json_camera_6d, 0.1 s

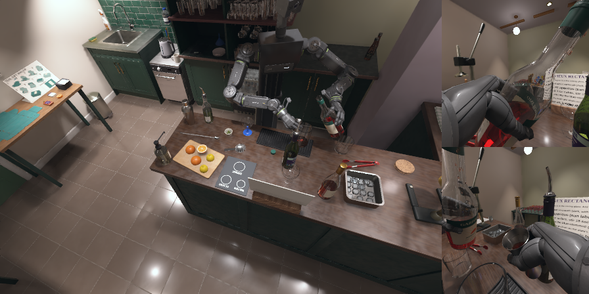R 466 -120 1218, 81 44 38, -1 66 -75, 1, tips 13 31 103, 20 47 105, 5 42 104, -9 36 47, -18 35 43. L 607 -143 1142, -46 87 18, -35 -36 86, 70, tips 12 5 104, 18 -82 106, 4 -74 107, -11 -75 103, -23 -79 90. Base. Camera 1141, -10 -61 -79
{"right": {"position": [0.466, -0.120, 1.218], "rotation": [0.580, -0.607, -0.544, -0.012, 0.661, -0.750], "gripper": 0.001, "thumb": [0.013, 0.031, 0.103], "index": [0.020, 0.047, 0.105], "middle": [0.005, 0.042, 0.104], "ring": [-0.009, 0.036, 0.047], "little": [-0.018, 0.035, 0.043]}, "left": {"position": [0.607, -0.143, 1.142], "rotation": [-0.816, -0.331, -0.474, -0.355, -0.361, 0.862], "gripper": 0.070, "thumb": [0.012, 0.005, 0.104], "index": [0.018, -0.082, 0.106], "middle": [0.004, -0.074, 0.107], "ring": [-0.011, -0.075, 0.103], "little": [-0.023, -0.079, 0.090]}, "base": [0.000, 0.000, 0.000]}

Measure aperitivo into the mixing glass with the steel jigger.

{"right": {"position": [0.501, -0.119, 1.218], "rotation": [0.639, -0.645, -0.420, -0.008, 0.540, -0.842], "gripper": 0.000, "thumb": [0.014, 0.039, 0.100], "index": [0.019, 0.043, 0.103], "middle": [0.005, 0.039, 0.102], "ring": [-0.009, 0.036, 0.047], "little": [-0.018, 0.035, 0.043]}, "left": {"position": [0.643, -0.156, 1.145], "rotation": [-0.613, -0.375, -0.696, -0.525, -0.465, 0.713], "gripper": 0.055, "thumb": [0.015, -0.053, 0.094], "index": [0.017, -0.056, 0.107], "middle": [0.003, -0.055, 0.102], "ring": [-0.010, -0.069, 0.103], "little": [-0.023, -0.079, 0.090]}, "base": [0.000, 0.000, 0.000]}
